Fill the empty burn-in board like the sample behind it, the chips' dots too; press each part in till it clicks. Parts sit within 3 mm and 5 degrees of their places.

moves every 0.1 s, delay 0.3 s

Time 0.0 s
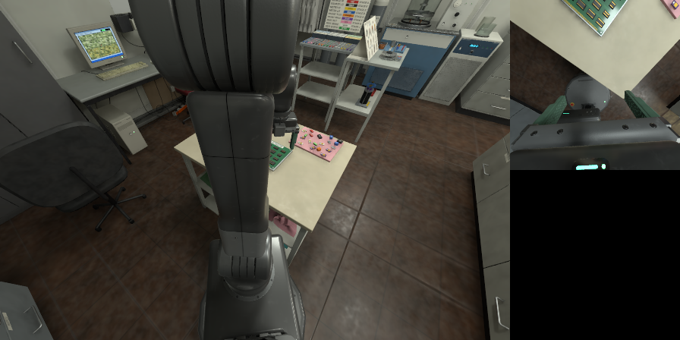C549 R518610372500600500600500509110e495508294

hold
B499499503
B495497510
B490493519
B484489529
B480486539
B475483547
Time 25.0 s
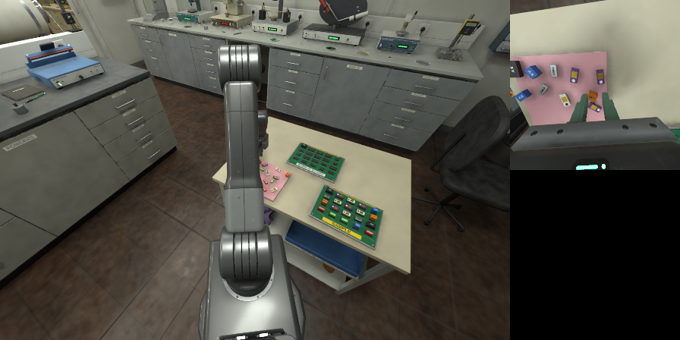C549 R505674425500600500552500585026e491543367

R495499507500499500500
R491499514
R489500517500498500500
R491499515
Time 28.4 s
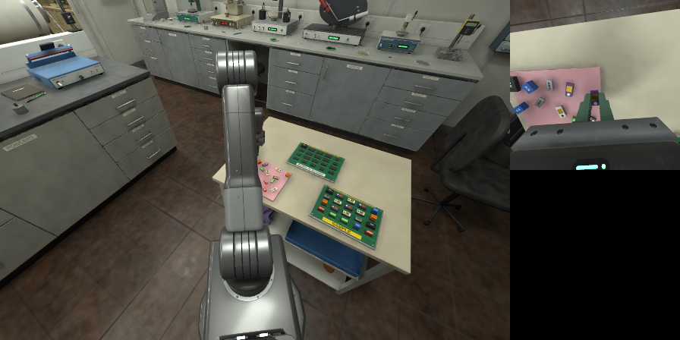C549 R502673432500600500554500584014e489547370

R541498502500543500500
R541499502500544500500
R541499502500544499500
R540499502500543499500
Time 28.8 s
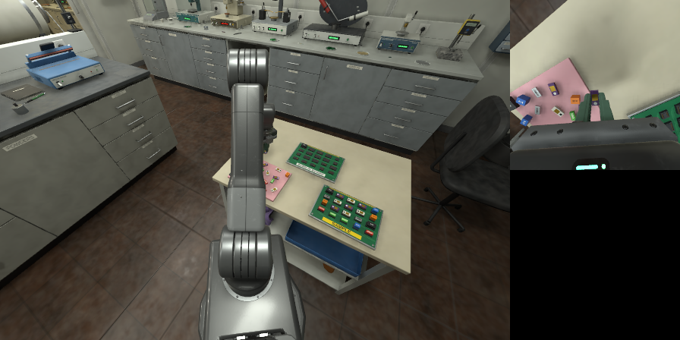C549 R515670433500600500588500548014e496546370

R540499502501543500500
R541499503501544500500
R541500502500544500500
R540500502500543500500
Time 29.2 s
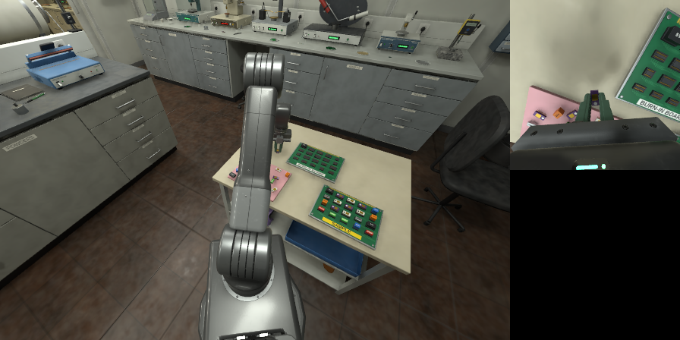C549 R533670434500600500599500484014e506548371

R540499503500543499500
R540499503500544499500
R540499502500544500500
R540499502500543500500
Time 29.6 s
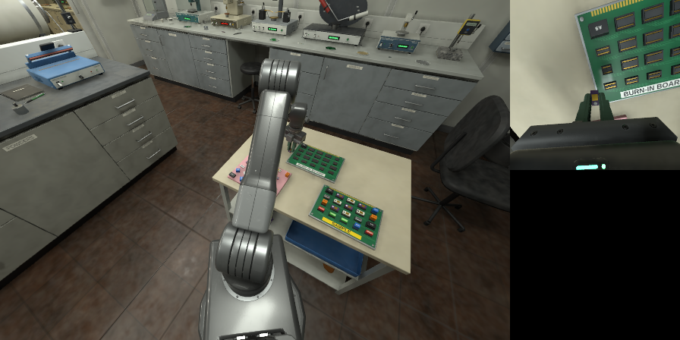C549 R551670436500600500568500427014e516552372

R540498502501543499500
R539499502501543499500
R536500502500539500500
R531502502500534500500
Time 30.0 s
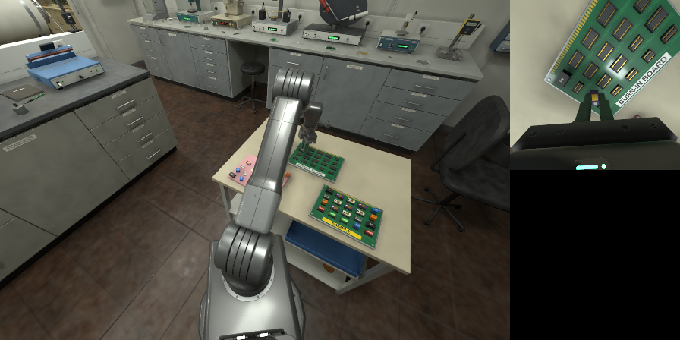C549 R569670437500600500510500400014e526558373

R523503501500525499500
R515503500501517499500
R508503500501510500500
R504502500500505500500
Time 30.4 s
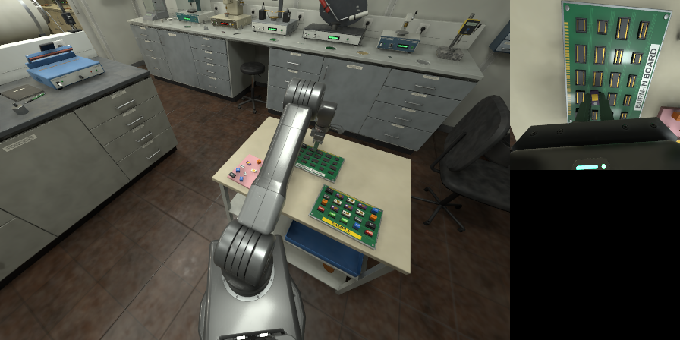C549 R584671438500600500456500410014e534565374

R501501499500502500500
hold
hold
hold
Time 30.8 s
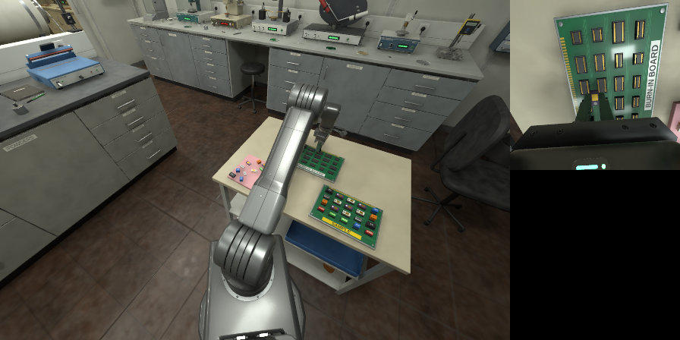C549 R587673438500600500444500417014e537568374

R494499510500499500500
R489499520
R486500522500498500500
R488499519
